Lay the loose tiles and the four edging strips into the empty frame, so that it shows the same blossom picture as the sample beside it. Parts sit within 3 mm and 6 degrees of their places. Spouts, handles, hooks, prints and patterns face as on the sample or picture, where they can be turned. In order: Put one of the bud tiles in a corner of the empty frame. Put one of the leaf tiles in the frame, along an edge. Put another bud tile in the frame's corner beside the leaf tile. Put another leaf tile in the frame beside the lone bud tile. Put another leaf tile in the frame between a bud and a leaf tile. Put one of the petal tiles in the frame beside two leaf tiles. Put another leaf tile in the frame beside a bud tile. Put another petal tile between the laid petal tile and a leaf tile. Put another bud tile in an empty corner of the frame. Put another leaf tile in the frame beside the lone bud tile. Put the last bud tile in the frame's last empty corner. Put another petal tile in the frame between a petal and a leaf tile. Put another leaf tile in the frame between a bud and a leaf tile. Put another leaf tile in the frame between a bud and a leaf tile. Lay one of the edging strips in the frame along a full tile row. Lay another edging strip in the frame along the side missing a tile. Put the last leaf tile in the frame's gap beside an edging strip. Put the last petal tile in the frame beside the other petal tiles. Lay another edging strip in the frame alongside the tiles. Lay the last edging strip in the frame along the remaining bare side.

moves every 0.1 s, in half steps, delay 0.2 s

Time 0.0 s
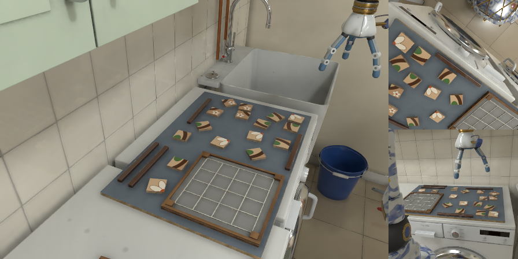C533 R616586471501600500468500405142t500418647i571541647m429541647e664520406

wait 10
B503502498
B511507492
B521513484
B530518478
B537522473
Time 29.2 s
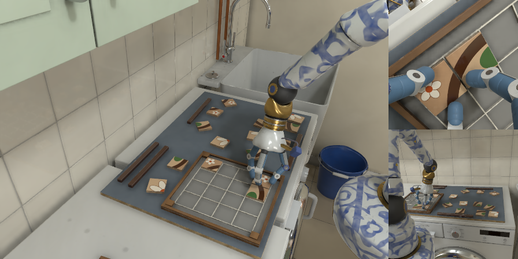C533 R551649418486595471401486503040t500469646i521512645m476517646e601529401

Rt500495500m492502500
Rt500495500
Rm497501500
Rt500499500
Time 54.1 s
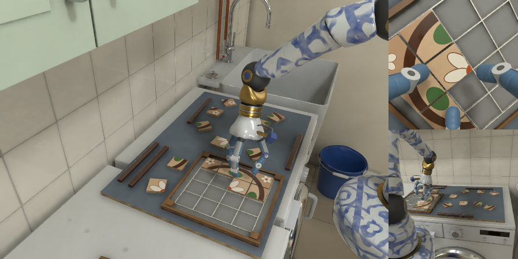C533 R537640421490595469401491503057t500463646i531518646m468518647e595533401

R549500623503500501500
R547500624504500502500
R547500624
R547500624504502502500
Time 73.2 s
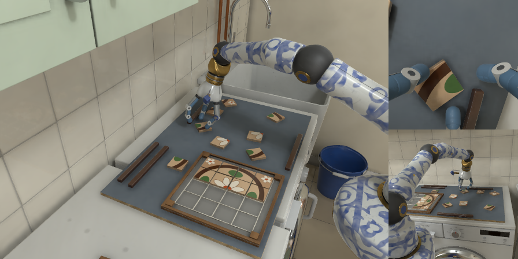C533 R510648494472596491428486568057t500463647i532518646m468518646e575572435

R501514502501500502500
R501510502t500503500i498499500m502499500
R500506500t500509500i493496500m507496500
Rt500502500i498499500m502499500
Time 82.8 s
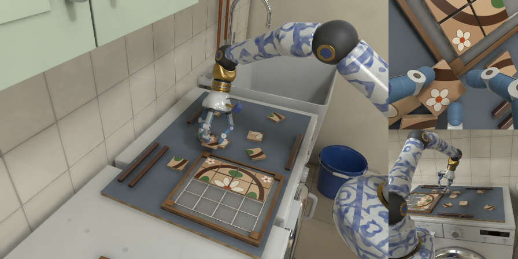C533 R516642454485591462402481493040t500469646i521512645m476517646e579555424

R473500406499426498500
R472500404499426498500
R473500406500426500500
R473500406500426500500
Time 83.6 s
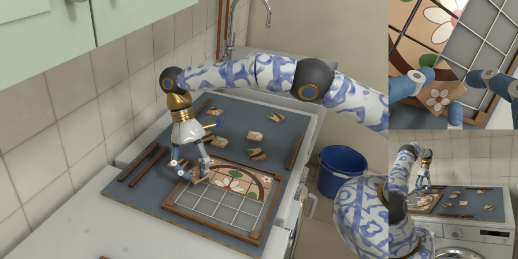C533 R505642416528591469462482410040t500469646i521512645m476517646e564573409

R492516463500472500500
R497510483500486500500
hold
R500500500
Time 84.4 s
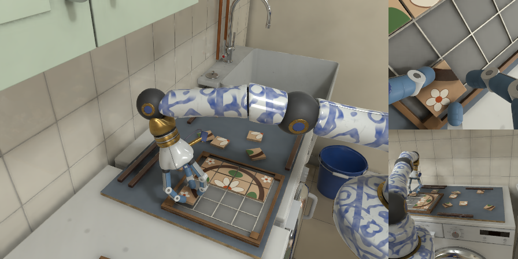C533 R501646403538591481496481402040t500469646i521512645m476517646e558587402

R499514498
R499512498
R500506500500502500500
R500504500
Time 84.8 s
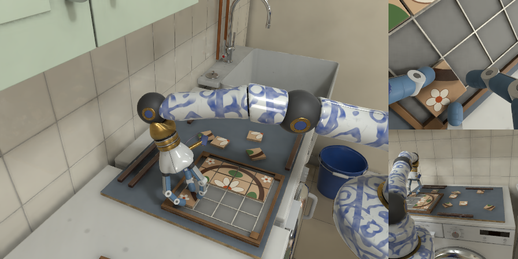C533 R501648402537591482496483402040t500469646i521512645m476517646e558585401

Rt500502499i503502501m501496499
R500502500t500497500i507504502m497499500
Rt500494500i510506502m493501500
Rm493501500
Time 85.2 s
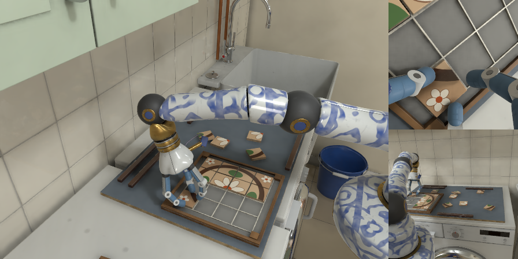C533 R501649402537591482495483402041t500470646i522513645m475517646e558586401

Rt500494501m493502501
Rt500496501m497501500
Rt500497501
Rt500499500
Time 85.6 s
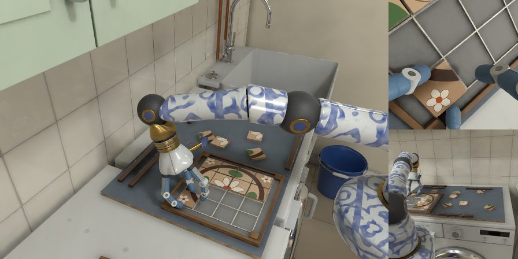C533 R501649402537591482495483402057t500463647i531518647m468518647e558586401

Rt500501500m501500500
hold
Ri501500500
Rt500501500
hold
R500494500
R500486500
R500478500
R502470503i501501500m499500500
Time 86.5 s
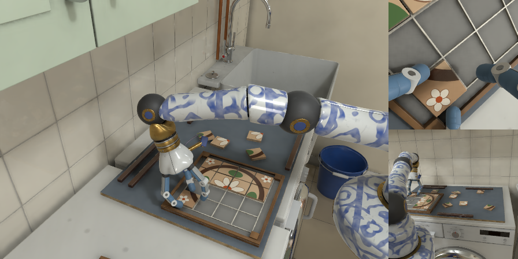C533 R501648402537591482495483402056t500463647i531518647m469518646e558586401

R512468516
R527470533501504502500
R545474559501506502500
R562480579501508502500e543406516
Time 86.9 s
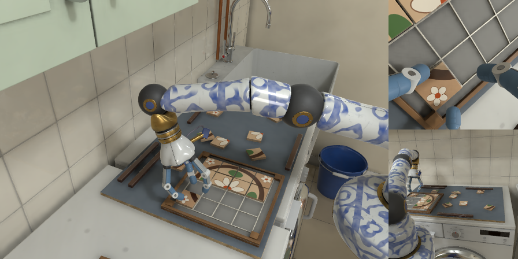C533 R503643404536591482495483402057t500463647i532518647m468518646e559582401

R569488591501510502500e543420521
R575494597502510503500
R576498599501510502500
R576500599501510502500
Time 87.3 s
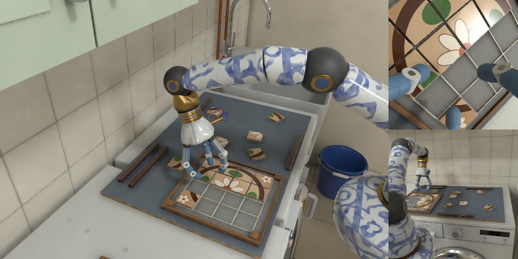C533 R516639421533592480488483402058t500463647i532519647m468518646e567563405

R576500599503510501500
R576498599503510501500
R575498597503510501500e530478533
R576500599502510503500e527484533
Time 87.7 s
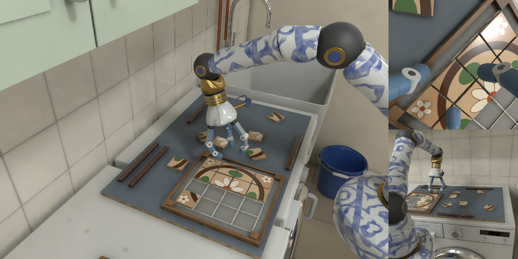C533 R533639442530593478481483403058t500463647i532519647m468518646e576553413

R576498599502510503500
R575498597503510501500
R575500597503510501500
R574500595503508501500
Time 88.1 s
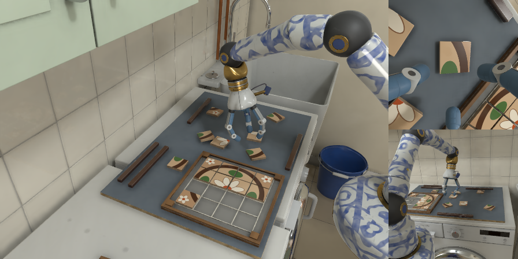C533 R549639462526594477474483405058t500463647i532519647m468518646e583549421

R575500597503510501500
R576500599501510502500
R578500598502510503500e522518552
R575502597504510502500
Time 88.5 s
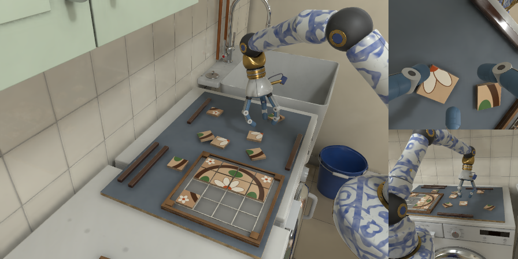C533 R565639482524594476467484407058t500463647i532519647m468518646e589549432

R567512588503508501500
R561524578503508501500
R547540558503506501500
R528548534
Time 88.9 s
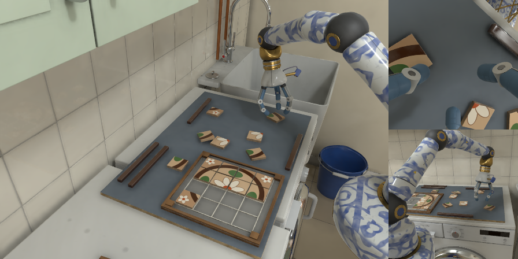C533 R581641502521595475461484409058t500463647i532519647m468518646e594555444

R512534516501502502500
hold
hold
hold
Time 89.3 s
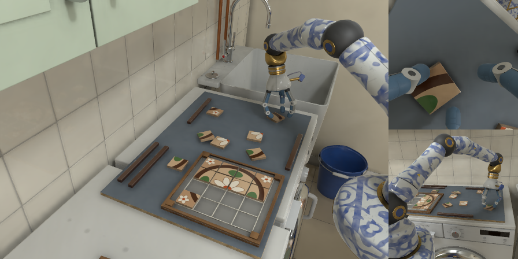C533 R586649509519595475459484410058t500463647i532519647m468518646e597561451

hold
hold
R497506502502498499500
R495510503502496499500
R495512503
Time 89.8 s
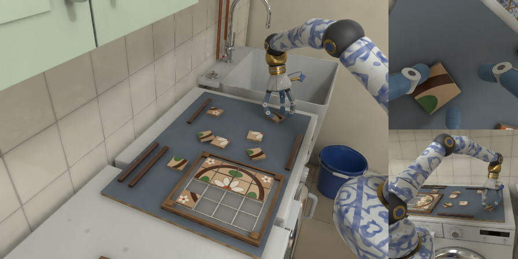C533 R586649509519595475459485410058t500463647i532519647m468518646e597561451

R498510504t500504500i497499500m502499500
Rt500506500i493496500m507496500
R500502500t500506500i490494500m509495500
Rt500506500i496497500m504498500
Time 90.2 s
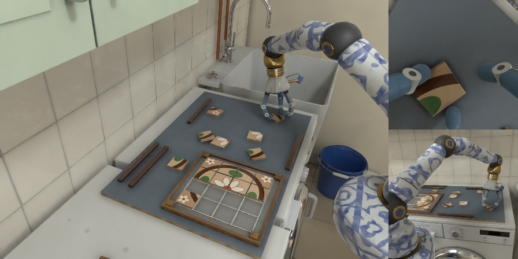C533 R586651509520595476461485409055t500465647i531518647m469518646e596563452

Rt500506500i496497500
Rt500503499i497498499m504497499
Rt500505497i494497497m507495497
hold
Rt500505498
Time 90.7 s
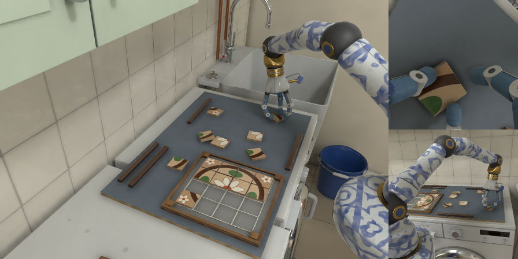C533 R586651509520595476461486409043t500471647i524513647m473517647e596562452

hold
hold
R500496500
R500490500
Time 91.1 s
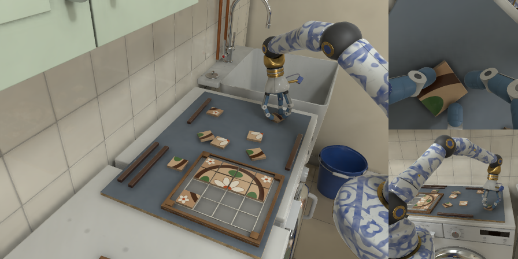C533 R586651509520595476461486409039t500471646i519511644m474518646e596563452

R500484500
R498480497
R490472483499510498500
R476468465499526498500
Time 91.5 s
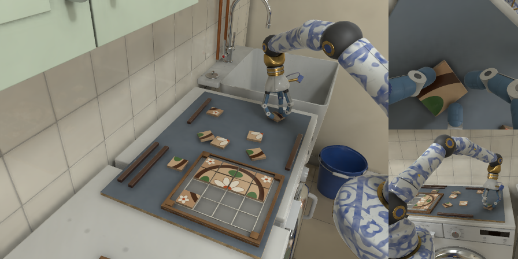C533 R585649509520595476461486409039t500470646i519511644m475517646e596562451

R460472442500544500500
R447480420500558500500e485458448
R439488408498566501500e484456439
R435494401498570501500e488456437
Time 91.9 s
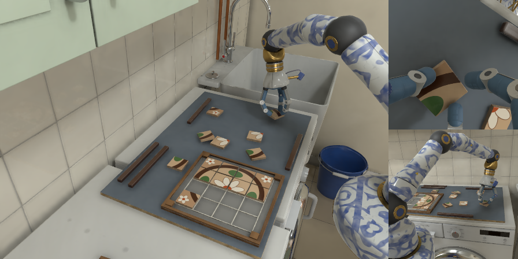C533 R580644502516595473445486418039t500470646i519511644m475517646e595557447

R435498401500572500500e493456434
R434500400500572500500e495456430
R434498400498572501500e500458430
R434498400498574501500e503460428
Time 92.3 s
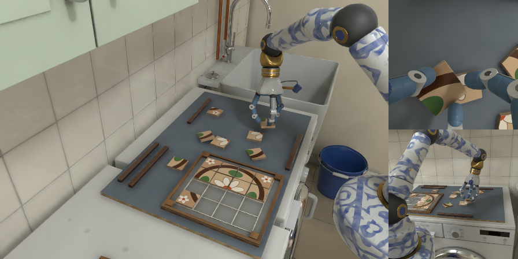C533 R566642482501595470412486455039t500470646i519511644m475517646e592547433

R434498400497574499500
R436498398498572501500
R435500397498572501500
R436498398500572500500
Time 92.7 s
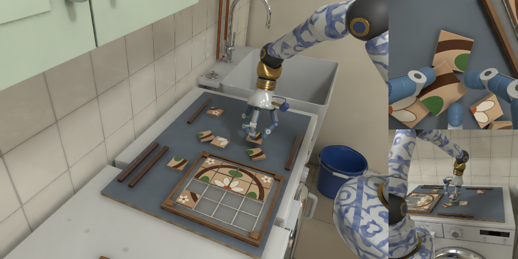C533 R551642461485595474401486506039t500470646i519511644m475518646e593538417

R432498399500572500500
R433498398498572501500e504490418
R432500396498572501500
R432500396498572501500
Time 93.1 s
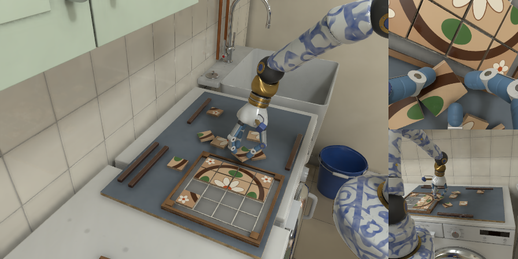C533 R537643440474595485418486555039t500470646i519511644m475518646e596532401

R433500398498572501500
R435500397500570500500
R437504400500566500500e480550379
R445510414499558503500e479560389
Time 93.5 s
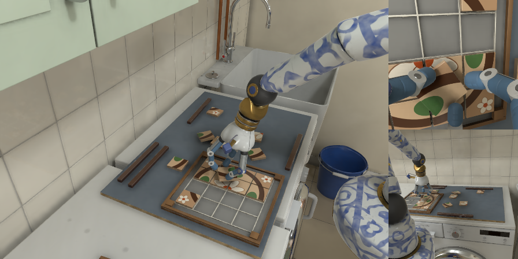C533 R522643419470595500457486589039t500470646i519511644m475517646e594534382

R458516439499544503500e481554418
R473518460501530502500e486540450
R488514479e491520477
R496504493498504501500e499506494
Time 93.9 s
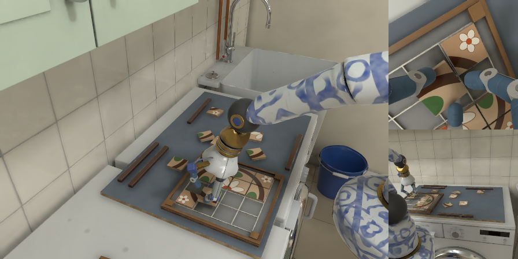C533 R510645402472595513497486599039t500470646i519511644m475517646e590545359

hold
hold
R502506503501498502500
R505512504502496503500
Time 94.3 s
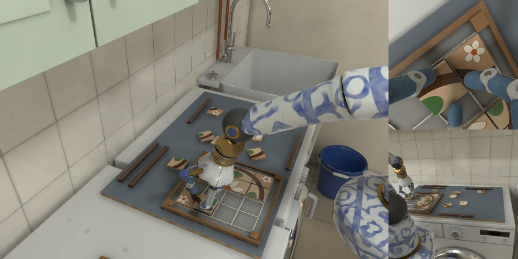C533 R508646399473595515504486599039t500470646i519511644m475517646e589548356

R504512502502496503500
R503508501
R500506500502498499500
R500504500
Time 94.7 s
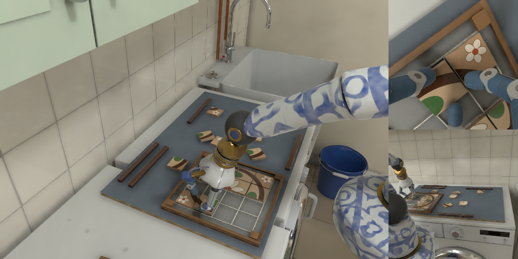C533 R509648400471594515503485599039t500470646i519511644m475517646e589547357

Rt500502499i503502501m502496499
R501502502t500497500i508505502m497499500
Rt500494501i512507503m493501501
Rt500494500
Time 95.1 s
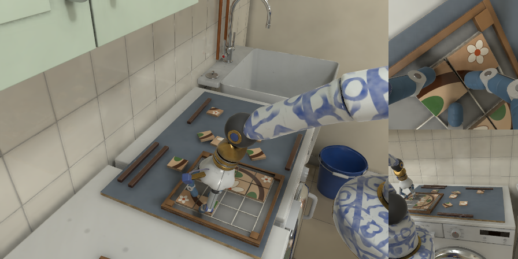C533 R509649399471594515502484599039t500470646i519511644m475517646e588548357

Rt500493501i506503501
hold
Rt500496500
Rt500499500
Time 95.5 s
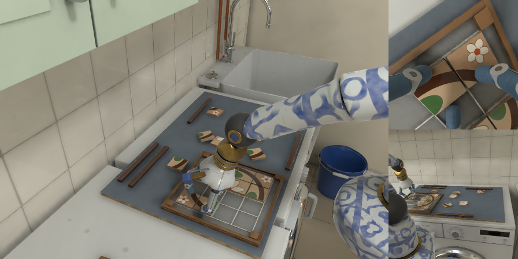C533 R509649400471595515502484599055t500464646i530518647m469518647e588548357

Rt500501500
Rt500502500
Rt500502500
hold
R500498500
R500494500
R500488500
R500478500
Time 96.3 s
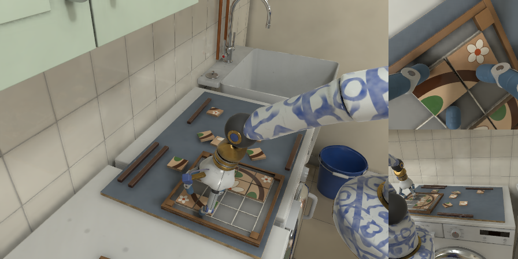C533 R509649400471595515502484599056t500463647i531518647m469518647e588548357

R500470504i501500500m499500500
R504468521
R505470544
R506474576
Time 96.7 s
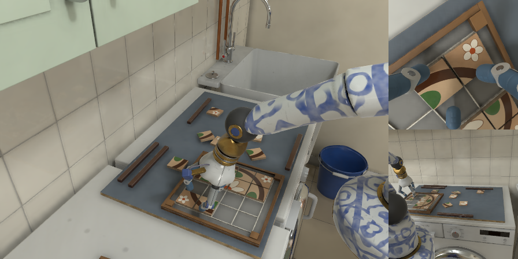C533 R509645400471594515502484599056t500463647i531518647m469518647e590546357

R509482600500502500500
R512490617
R513496625500502500500
R513498625499502498500e468506566
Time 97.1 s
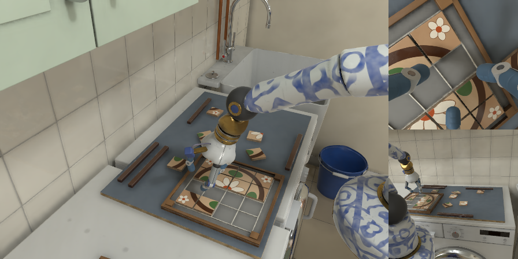C533 R510640414471595515502485599057t500463647i532518647m468518647e589543365

R510498625
R512500624502502499500
R513500625
R513500625502502499500
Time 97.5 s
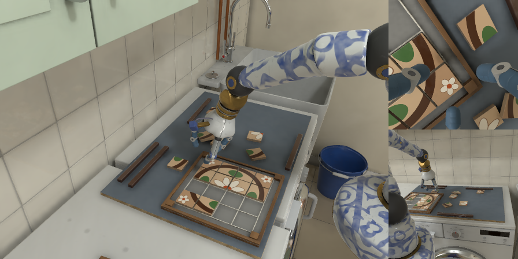C533 R513639440472595515503485599057t500463647i532518647m468518647e583543380

R513498625500502500500
R514500623500502500500
R514500623e480538578
R511500622
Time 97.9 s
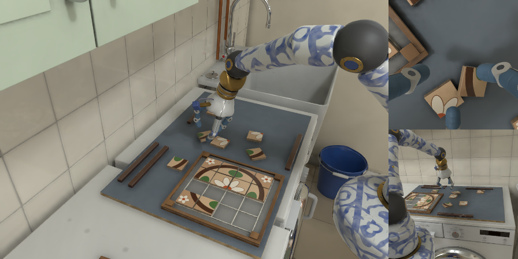C533 R516639467473595516504485599057t500463647i532518647m468518647e578547397

R512500624502502499500
R513498625
R511502622501502502500
R510512613501502502500
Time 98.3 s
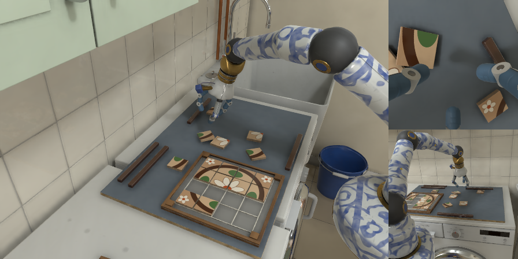C533 R520639494475595516505485599057t500463647i532518647m468518647e574557416

R511524599
R508538575
R503544547
R499532522
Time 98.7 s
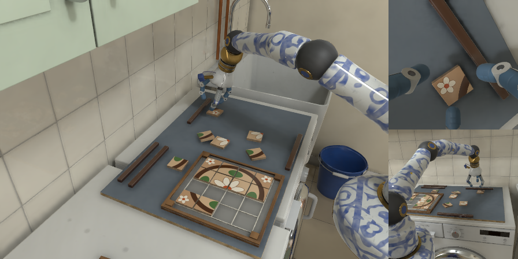C533 R523642518475596516506485599057t500463647i532518647m468518647e576571437

hold
R500500500
hold
hold
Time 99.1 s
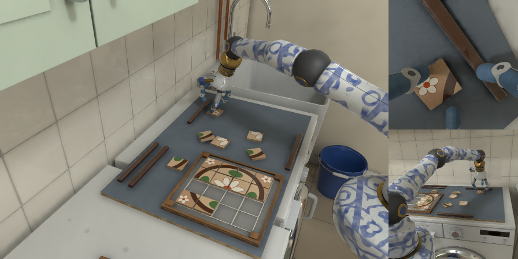C533 R523648524475595516507485599057t500463647i532518647m468518647e578578443

R499506498500502500500
R499512498
R499514498
R500510500t500503500i497499500m503499500
R500508500t500509500i492496500m508496500
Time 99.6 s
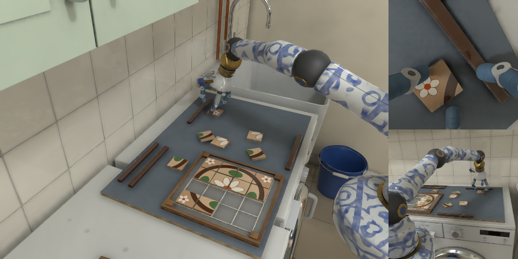C533 R523649524475595517507485599057t500463647i532518647m468518647e577578443

Rt500502499i497499499m503499499
Rt500506499i493496498m507496498
Rt500507498i492495497m508495497
Ri493496498
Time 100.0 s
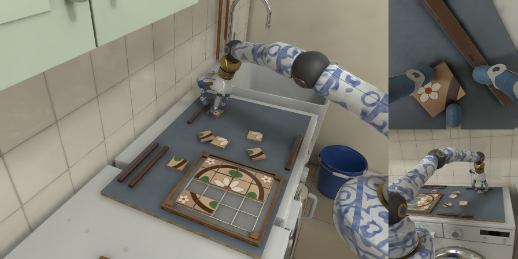C533 R523651524475595517508485599047t500468647i527516647m472517647e577579443

hold
hold
R500496500
R500490500
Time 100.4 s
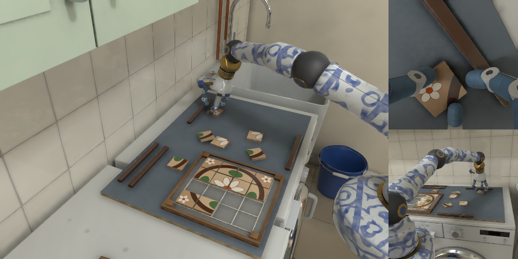C533 R523651524475595517508485599040t500470646i520512644m475518646e577579443

R500484500
R501478497
R502472480
R502468457e485454453
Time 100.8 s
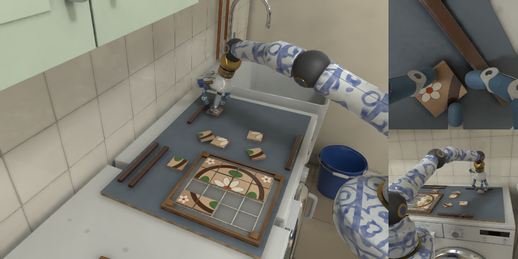C533 R523649524475595517507485599039t500470646i520512644m475518646e577578443

R504470425
R508478402
R512488385
R511496379
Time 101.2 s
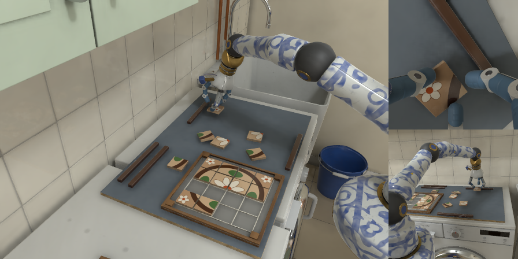C533 R523644515474595517507485599039t500470646i520512644m475518646e575568433

R510500374499498498500
R510498377e517448408
R510498374e520454410
R509500375e528456415
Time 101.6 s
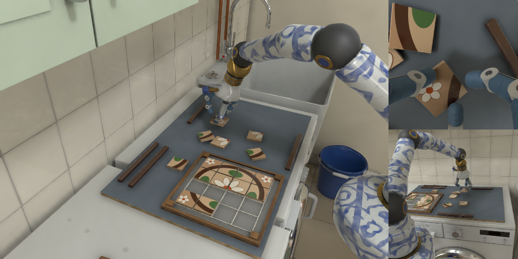C533 R525642490474595517507484598039t500470646i520512644m476518646e576552413

R509500375e532460422
R510500377498498501500e538466423
R509500375e540470427
R510498377
